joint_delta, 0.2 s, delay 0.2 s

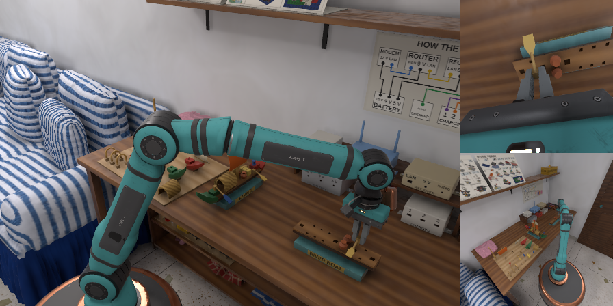R joints 55 20 80 0 80 -58, 518 -654 904, 0 0 -100, -6 100 0, 11. Base. Camera -299 -938 1609, 63 61 -48, 69 -73 -1

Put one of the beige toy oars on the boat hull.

R505516512497468495489 B500500500
